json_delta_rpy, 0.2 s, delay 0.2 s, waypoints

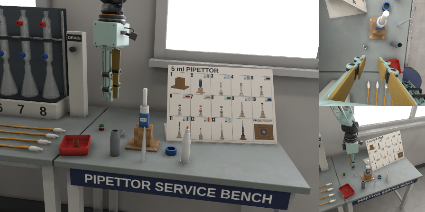R 558 499 178, -1 -1 -100, -13 -99 2, 42. Base. Camera 834 -448 430, -10 95 -29, 99 12 5

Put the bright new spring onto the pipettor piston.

{"arm": {"position": {"x": 21.4, "y": 26.2, "z": -83.2}, "rotation": {"roll": 0.8, "pitch": -0.9, "yaw": 0.4}}, "base": {"forward": 0.5, "left": 0.0, "turn_left": 0.0}}
